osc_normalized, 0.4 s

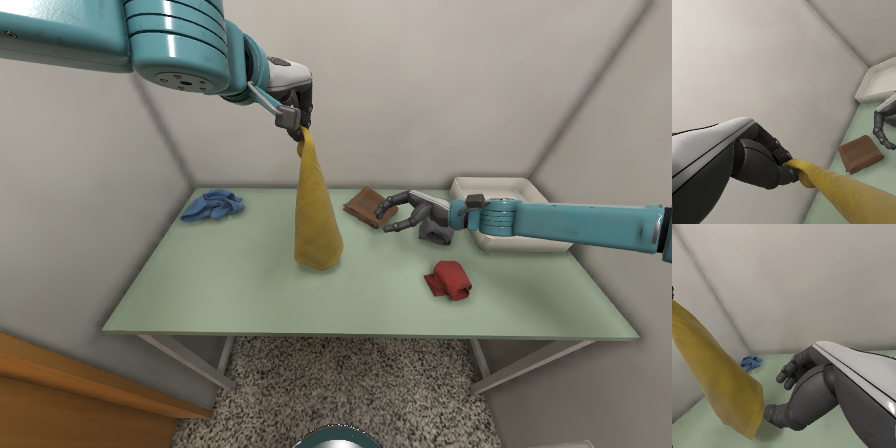R 527 -152 974, -14 90 -40, 99 15 -1, 34, tips 15 22 124, 21 71 126, 4 72 125. L 541 20 1185, 37 -5 -93, -81 47 -34, 0, tips 16 -39 125, 21 -53 126, 4 -47 126. Base. Head -5 46. Camera 148 -7 1364, 69 -6 -72, -9 -100 0

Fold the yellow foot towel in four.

[0.000, 0.000, 0.000, 0.000, 0.000, 0.000, 0.28, 0.000, 0.000, 0.000, 0.000, 0.000, 0.000, 0.000, 0.000, 0.000, -0.034, -0.008, 0.000, 0.003, -0.002, -0.291, 1.00, 0.000, 0.000, 0.000, 0.000, 0.000, 0.000, 0.000, 0.000, 0.000, 0.000, 0.000, 0.000, 0.000, 0.000]
